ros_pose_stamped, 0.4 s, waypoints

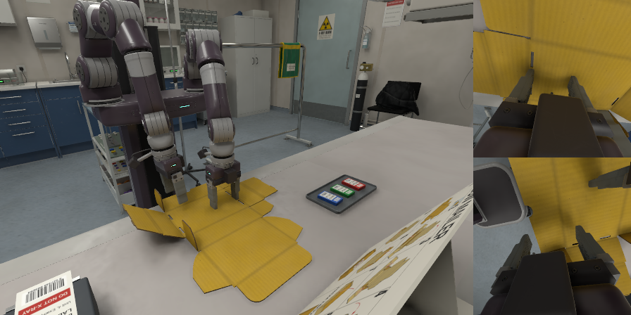R 396 -105 39, 9 8 -99, 100 0 9, 90. L 492 12 16, -1 0 -100, 1 -100 0, 70. Base. Camera 1037 -339 428, -74 55 -39, 60 80 -3
right_pose: {position: {x: 0.3965, y: -0.1055, z: 0.0387}, orientation: {x: 0.704, y: 0.708, z: 0.059, w: 0.003}}
right_gripper: {position: 0.0904}
left_pose: {position: {x: 0.4922, y: 0.0116, z: 0.0161}, orientation: {x: -1.000, y: -0.003, z: 0.007, w: 0.000}}
left_gripper: {position: 0.0700}
base: {forward: 0.0000, left: 0.0000, turn_left: 0.000}

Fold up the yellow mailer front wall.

right_pose: {position: {x: 0.4054, y: -0.1057, z: 0.0216}, orientation: {x: 0.705, y: 0.707, z: 0.059, w: 0.003}}
left_pose: {position: {x: 0.4854, y: 0.0138, z: 0.0004}, orientation: {x: -1.000, y: -0.001, z: 0.013, w: -0.001}}
